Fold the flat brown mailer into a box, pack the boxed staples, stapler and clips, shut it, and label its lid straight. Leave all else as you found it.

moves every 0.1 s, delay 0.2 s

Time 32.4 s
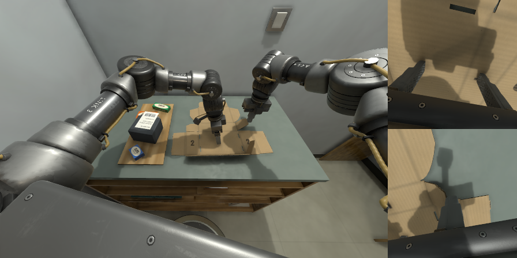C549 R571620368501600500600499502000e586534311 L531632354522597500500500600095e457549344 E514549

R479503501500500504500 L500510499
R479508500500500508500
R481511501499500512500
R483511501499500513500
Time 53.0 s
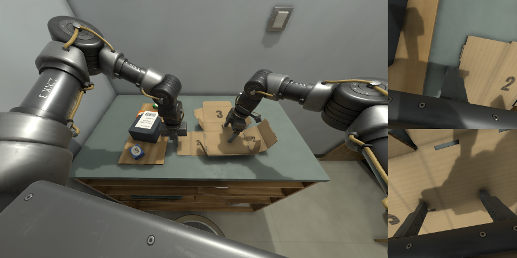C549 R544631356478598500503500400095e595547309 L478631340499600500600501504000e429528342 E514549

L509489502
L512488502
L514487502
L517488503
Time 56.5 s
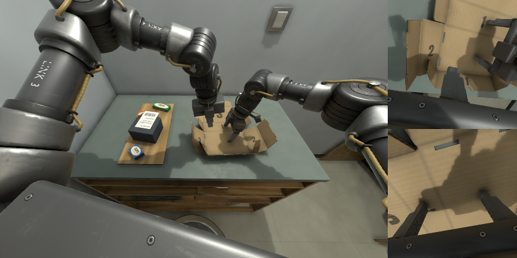C549 R543631356478598500503500400095e595547309 L518601342518598501598482504000e447512337 E514549

R499498497500500501488 L490504528497454505540
R490497486e506495498 L492508526497453505540e514508501
R481497474500499500500e506496498 L494513522496453504540
R476497466 L496517518496453503540e516517504
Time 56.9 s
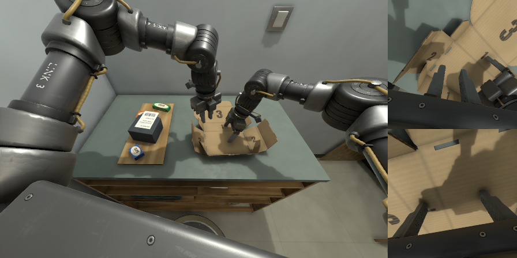C549 R543631354477597500502500400094e596546308 L513601353508600506576490565041e450515337 E514549

R477498468 L496521515495453503540e516516503
R485503480 L499523515495453502532e514517503
R494508492 L500524514495456501500
R500510499 L500525509497472500500
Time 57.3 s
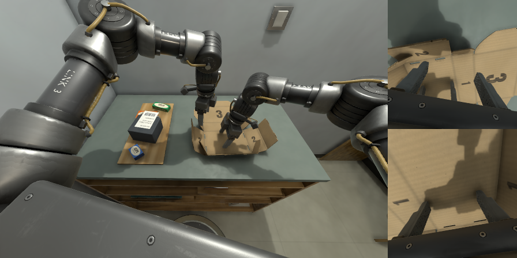C549 R535629343478598500503500400083e597546308 L511607360501600502527498596091e455520338 E514549

R500511500 L500524503
R500512500 L500516501
hold
L501502502
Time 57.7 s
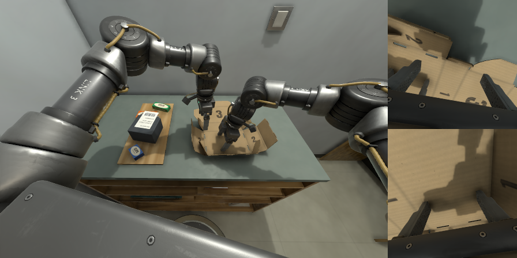C549 R533631342478597500503500400083e597547309 L511618363500600498485502599109e458530341 E514549

L501501501500500500500
L500501501
hold
L500508502
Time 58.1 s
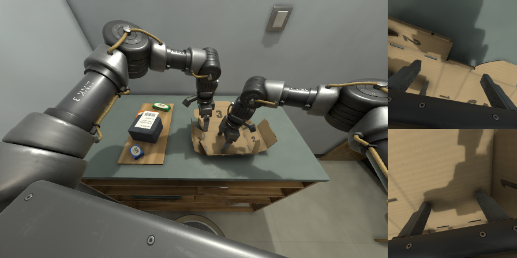C549 R533631342478598499503500400083e597547309 L511619363500600498485502599109e458530341 E514549

L500521501
L500525497
L500515491
L500502489
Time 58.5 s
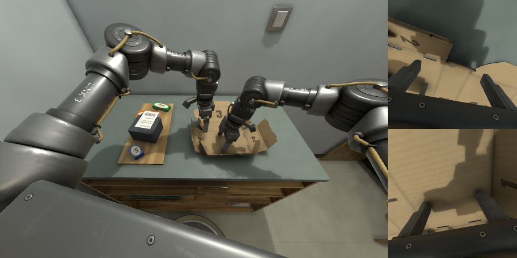C549 R533631342478598499503500400083e597547309 L511622363500600498485502599109e458532342 E514549

L501494491
L501491492
L501490490
L501489487
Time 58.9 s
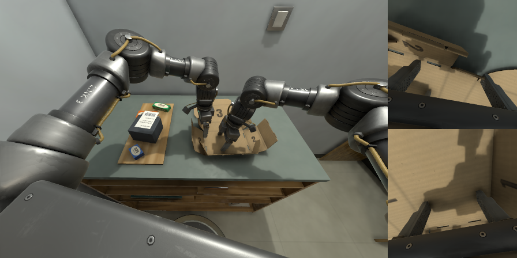C549 R533631342478598499503500400083e597547309 L511625360500600499485501599110e457534342 E514549

L502489484
L502490481
L502493478e500488497
L503496476e502486496
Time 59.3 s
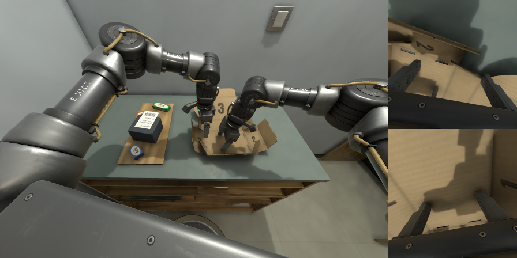C549 R533631341478598499503500400083e597547308 L512620356500600500485500599110e456530342 E514549

L505499475e504489496
L506503476
L507507477497500500500
L505507483493503499500
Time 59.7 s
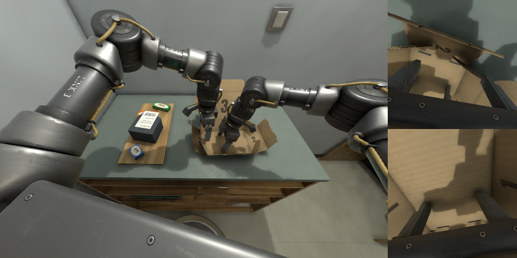C549 R533631342478598499503500400083e597547309 L513616347500600501485499599110e456525340 E514549

L500502490486507499500
L495500498484513499500
L492501500488519499500
L493506500496520500492
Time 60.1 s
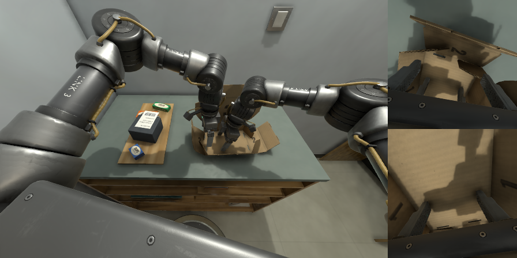C549 R533631342478598500503500400083e597547309 L514616341500600495489505599109e457525341 E514549

L497511500503514500500
L501512500504507499500
L502510500501503499500
hold
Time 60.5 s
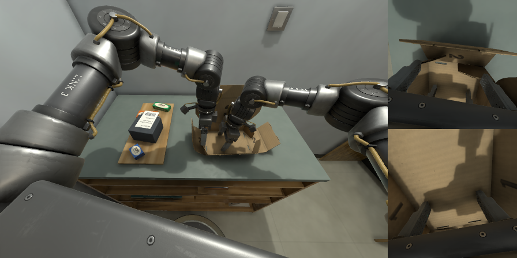C549 R533631342478598500503500400083e597547309 L511615341498600492510508599105e455524340 E514549

hold
hold
hold
R507504500500500501476 L502509500
R514496501500500501460 L501510500
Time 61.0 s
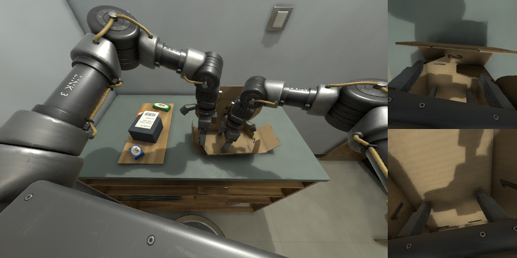C549 R533631342478598499503500400083e597547309 L511616341499600493513507599101e455524340 E514549

R520487501500500500460 L501510499501500500500
R520478502500500500465
R520476502
R521475501500497499463
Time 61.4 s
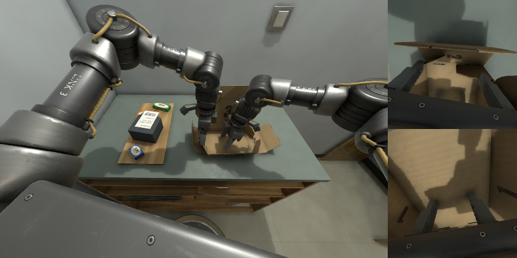C549 R538627341478597499503500400043e602544306 L511616341499600494513506599101e455523340 E514549

R527466500501482495500e503459492
R535456498502466490500e493439490
R543454499504458488500e491433485
R551461500505457487500e497443480
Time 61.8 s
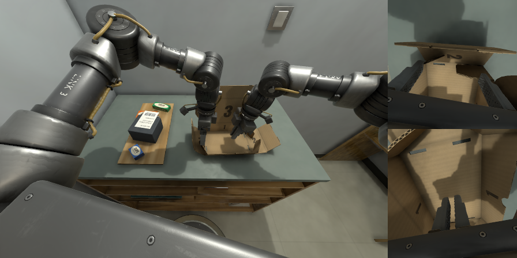C549 R548615341483598497520501402000e604528302 L511616341499600494513506599101e455523340 E514549

R559474503507456488500e509459477
R563488506509456490500e524479476
R564505508511456492500e536496476
R562518510512456493500
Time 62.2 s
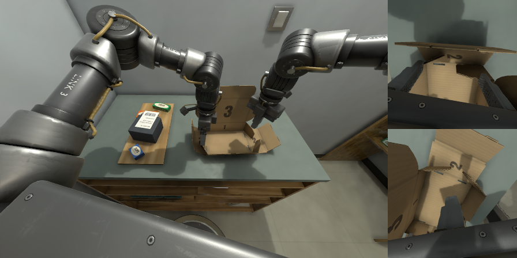C549 R570600341501600502573500432000e608511293 L511616341499600494513506599101e455523340 E514549

R556528510513456495500
R550533510513458497500e549529472
R531536506508473499500e536536484
R511538503e516532499
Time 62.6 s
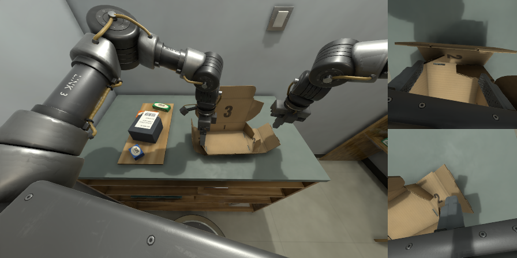C549 R594608345503598521599500488000e627517283 L511616341499600494513506599101e455523340 E514549

R498539502501498500500
R492538502
R476528500
R461516500
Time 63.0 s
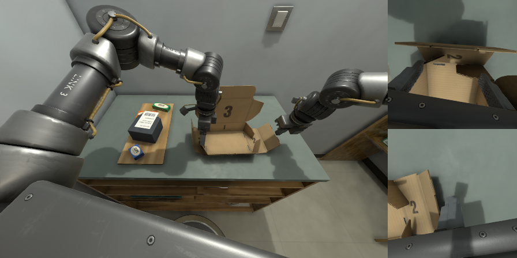C549 R599621346499597526600500504000e630527283 L511616341499600494513506599100e455523340 E514549

R463499500
R474487500500500500512
R484480500
R486480500500500501528 L501510497
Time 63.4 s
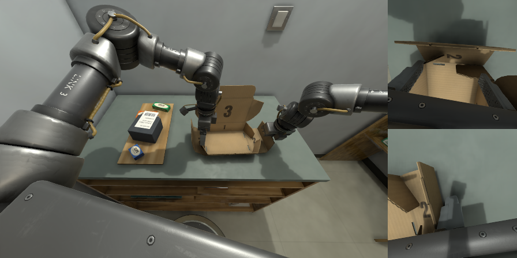C549 R587628346499597526600500504000e625531290 L511616341499600494513506599101e455523340 E514549

R486484500
R484488500499499501533 L501510500499500499489
R488484502499500502500 L502510503499499499500
R495475503499500503500 L504510504500497500482
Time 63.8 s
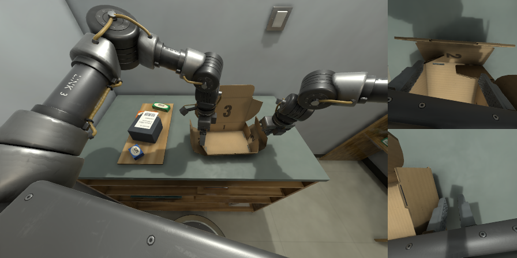C549 R581619345499596526600500504033e621525291 L511616341499600494513506599100e455523340 E514549

R500481501500500503500 L506510505501496500500
L507509504502496500492
R501500500 L506510505502494500500
L506510504503494499493e506503500
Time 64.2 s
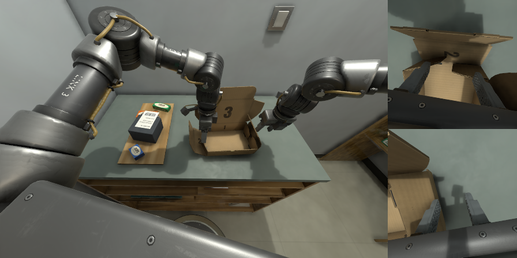C549 R579611345496597526600503504045e622521289 L512616342500600495510505599078e456524340 E514549

L505511504504493499500
L505511503505493500500
L504511502
L503510500500499500500
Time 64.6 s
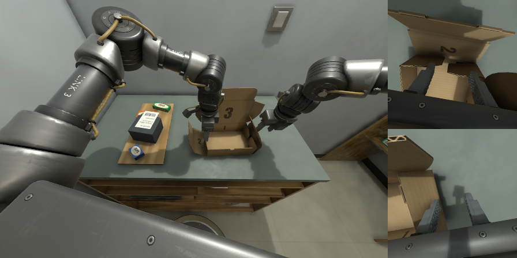C549 R579611345496596526600503504045e623521288 L514617344500600501500499600062e458524340 E514549

hold
hold
hold
R495502503502500504517
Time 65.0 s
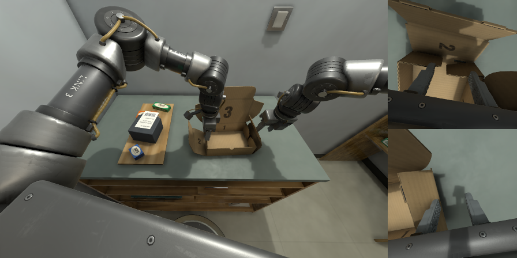C549 R579612345496596526600503504045e623521288 L515618345500600506496494600062e459524339 E514549

R488503505505500508500
R483505505507500510500
R481507505507500510513
R479509505507501509500
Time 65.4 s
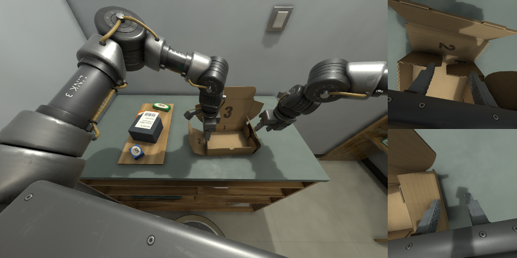C549 R576612346491595529600508504045e625523287 L515618345500600506496494600062e459524339 E514549

R478511505507502506507
R478511504507501502500
R480512505507501498495
R486515505507501496500
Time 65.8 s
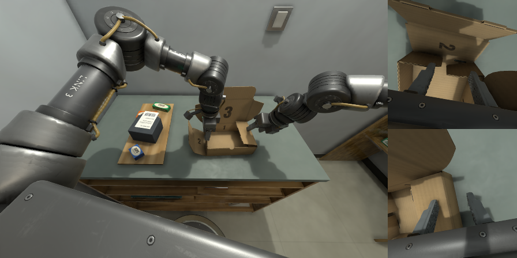C549 R568614347480590539598519505051e628530287 L514618345500600506496494600062e459524339 E514549

R493518505507501495495
R499519504507501493500
R501520504507501491496
R502518504507500490500
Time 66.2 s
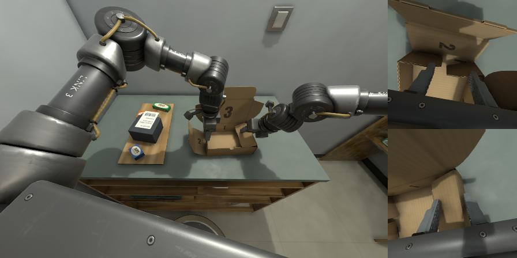C549 R562619348484586548599515505042e624533291 L515618345500600505496495600062e459524339 E514549

R503515504506500491490e483505513
R505510504503500494500
R504507503501500498470
R507505502
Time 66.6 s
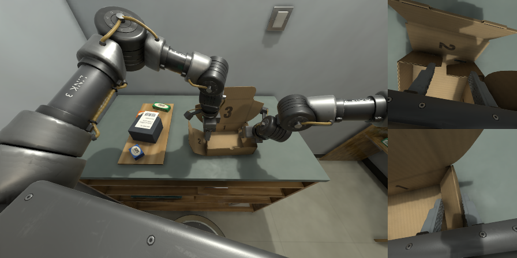C549 R563625350496582557600502505030e618536296 L515618345500600505496495600062e459524339 E514549

R506504502
R504504502499500500500
hold
hold
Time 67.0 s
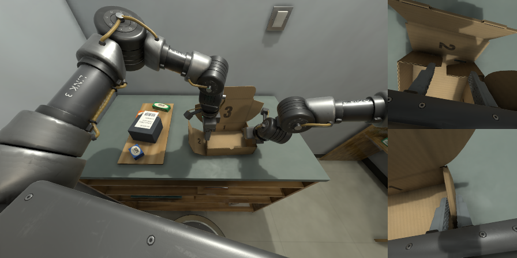C549 R565626350497582558600500505012e619536296 L515617345500600506496495600062e459524339 E514549

hold
hold
R501501502
hold
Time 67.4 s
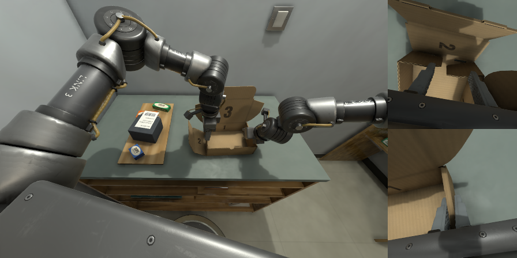C549 R566626350497582558600500505009e620537295 L515617345500600506496494600061e459524339 E514549

R501500502
hold
hold
R501505502
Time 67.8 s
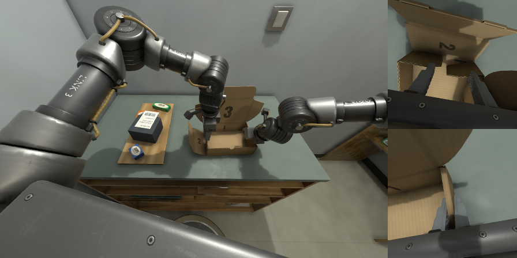C549 R566626350497582557600500505008e620536295 L515617345500600505496495600061e459524339 E514549

R501510502
R501513501
R501516501
R501519501
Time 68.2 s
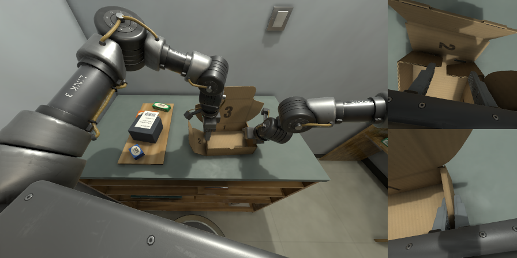C549 R566626350497582558600500505008e620537296 L515617345500600506496494600061e459524340 E514549

R501522500
R501524500
R501525500
R501525500
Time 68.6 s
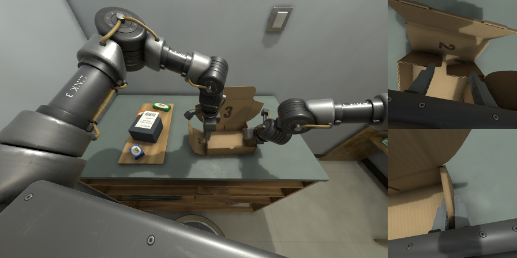C549 R566627351497581559600500505009e620538296 L515618345500600506496494600061e459524340 E514549

R501525500
hold
hold
hold
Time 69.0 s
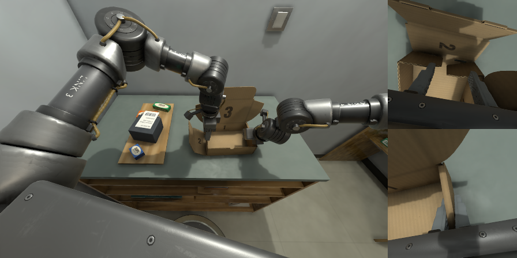C549 R566628350498583556600499505009e620538297 L515617345501600506496494600061e459524340 E514549

R501519502502500501518
R501517502
hold
R501516503502500500500
R502514503503500496500
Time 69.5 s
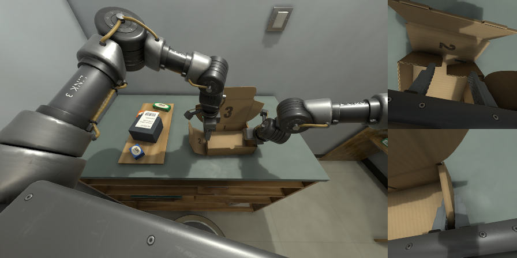C549 R566628350498583556600500505009e620538297 L515617345501600506496494600061e459524340 E514549

R502513504505500493500
R502514504506499490500
R501514504506499489500
R500515504
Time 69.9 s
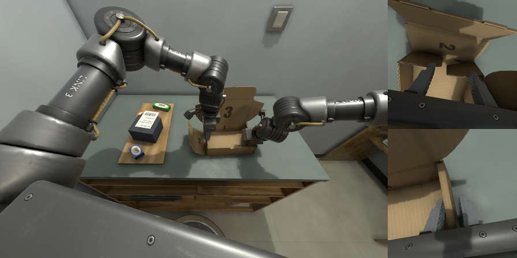C549 R567629350502584553600495505027e616537298 L515617345500600505497495600061e459524340 E514549

R499513504 L500508500498500500508
R498503504505502507500e512506494 L500499498
R497493504505503514500e527502483 L500487494
R499492504506503512500 L502471485
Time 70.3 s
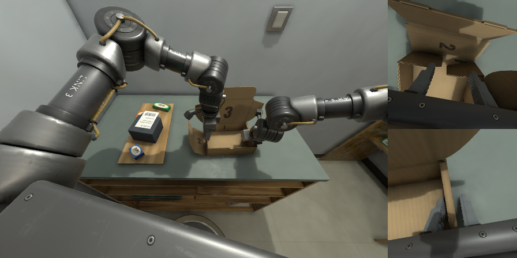C549 R567629350508584553599486508027e612536301 L515617345500600505496495600061e459524340 E514549

L501460476500503501460
R500498499503500501500 L490466479500517503460
R499499499502500500473 L477480489500533506460
L471489497500541508500e490478492
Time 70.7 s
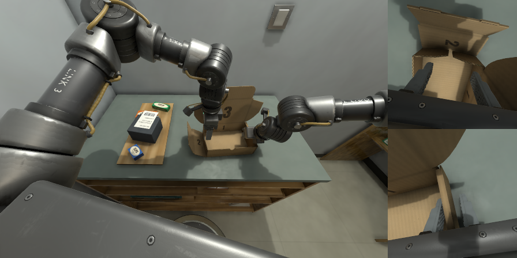C549 R566627350497583556600500505027e618536295 L515607338500600504498496600069e457516336 E514549

R500502501500500500500 L472492500501543508460e490479492
R501501500 L473493501503543507461e487482493
L472496502504543506500e484486495
R500501500 L472502506505543506500
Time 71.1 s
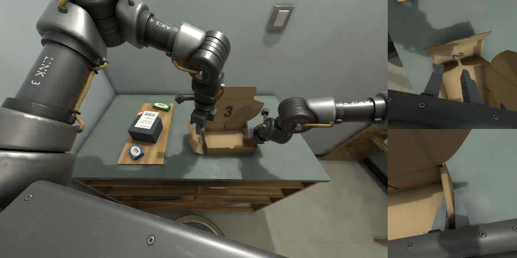C549 R566627350497582557600500505009e619537295 L505600335493600507549497587029e453507333 E514549

L473507510505543505500
L475510512506543504500
L479510511506540503500
L487507507505526502500
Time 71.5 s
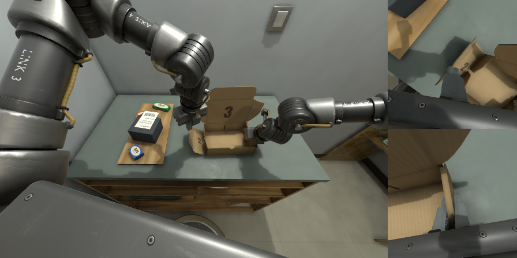C549 R566627350497582557600500505009e619537295 L493601338493598518591499542000e445504332 E514549

L495502503502510501500
L500500500
hold
hold
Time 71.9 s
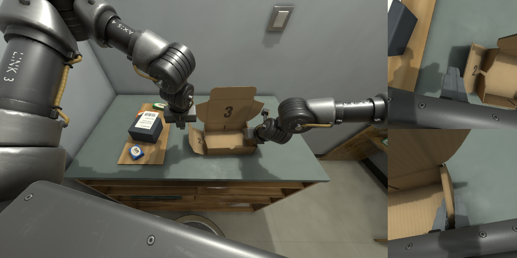C549 R566627350497582557600500505009e620537295 L488603341499597526600500505000e438505333 E514549

hold
hold
L500500499
hold
L499500499
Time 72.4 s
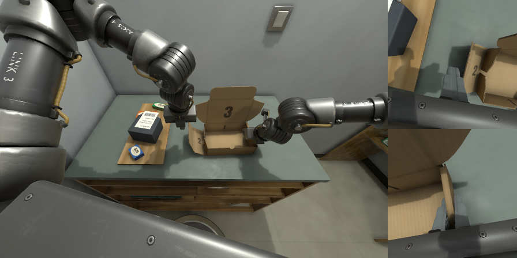C549 R566627350497582557600500505009e619537295 L488603341499597526600500505000e438505333 E514549

hold
L500500500
hold
L501510501e505505502
L502529502e511518509
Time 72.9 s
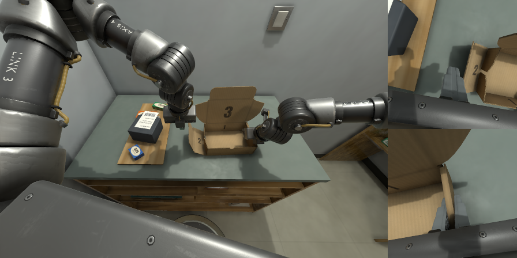C549 R566627350497582557600500505009e620537295 L488603340499597526600500505000e438505333 E514549

L503544502
L504549502
L510541503
L519525502
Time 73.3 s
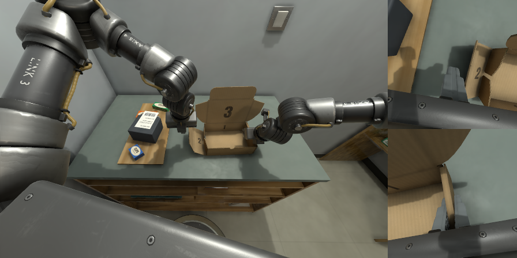C549 R566627350497582557600500505009e619537295 L488616341498597526600500506000e443516338 E514549

L523509501
L520496500
L513490500500500500512
L509489500
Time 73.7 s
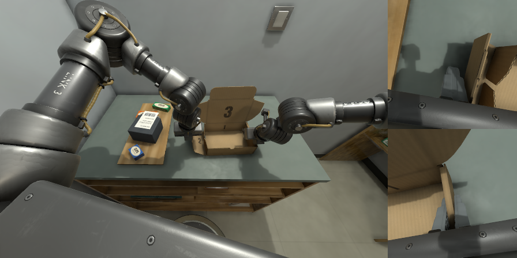C549 R566627350497582557600500505009e620537295 L495625342498597526600500506000e449522340 E514549

L507490501500501500528
L510490501
L511487501501500499526
L508478501501500497500e496482493
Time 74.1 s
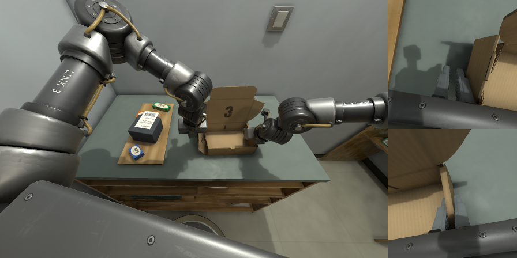C549 R567627350498582558600499505009e620537295 L499619342498597525600500505026e452518339 E514549

L507477502503500495521e491482494
L509487503505500492500e494491497
L514498504507500491500e500502501
L518504505508499490500e505507502
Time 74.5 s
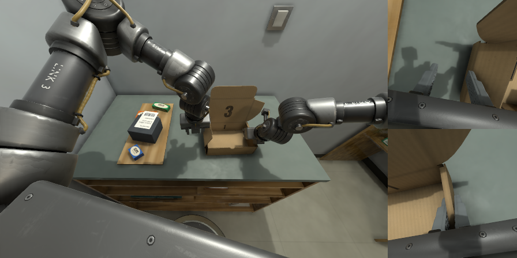C549 R566627350497582557600500505009e619537295 L502612342502596527600496505060e450513336 E514549

L521507505508499491496
L523509505507499493500
L523509505507499497494
L521510505507498501500
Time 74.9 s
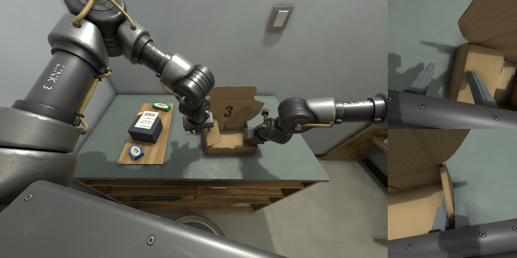C549 R566627350498582558600500505009e619537295 L509613344514592537598483505058e452515337 E514549

L515512505507499505496
L509515505507499506500
L503517504507499507495
L499519504507499508500
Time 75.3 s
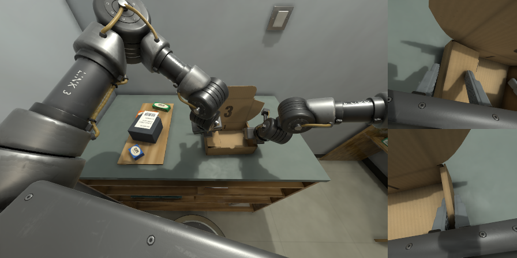C549 R566627350498582558600500505009e619537295 L517616346513588546598482505048e465518335 E514549

L498518504507499509495
L497515503506499510500
L497511502504500508490
L495506501501500505500
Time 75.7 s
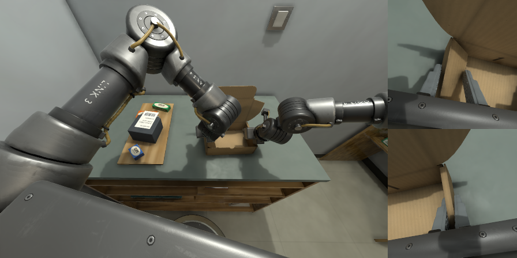C549 R566627350498582558600500505009e619537295 L517624348502583556600494505039e481525331 E514549

L494504501500500501490
L491503501500500500490
L492502501500500500490
L494501501499499501490
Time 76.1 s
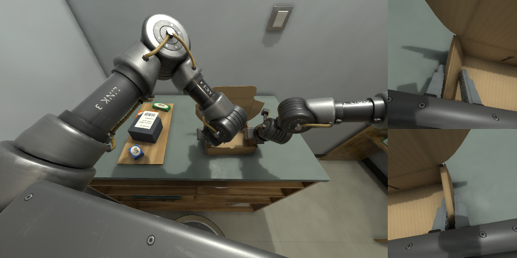C549 R566627350498582558600500505009e619537295 L516626348497582558600500505025e482526331 E514549

L496500501499499501490
L497500501500500501491
L498500501500500501492
L499500501500499501492
